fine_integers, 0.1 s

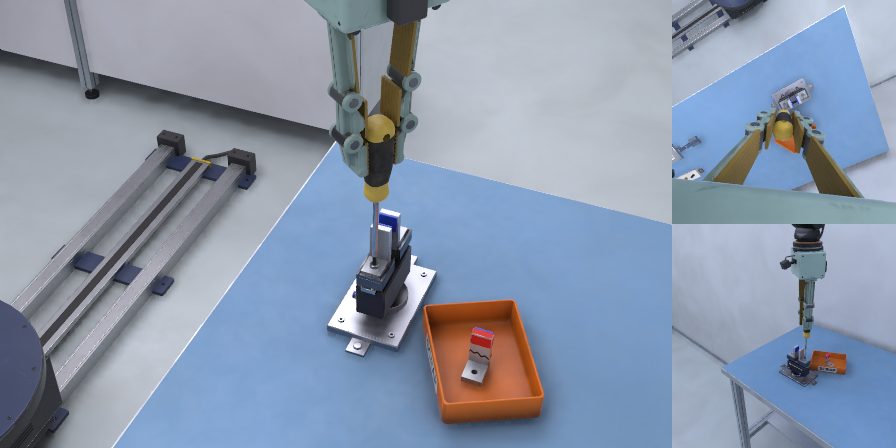R 951 -42 261, 0 0 -100, 58 81 0, 31. Camera 1257 -832 881, -31 69 -65, 92 40 -1
95118,-4153,26118,9557,29896,-57,3069

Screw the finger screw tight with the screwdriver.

95261,-3975,25818,14482,27843,128,37
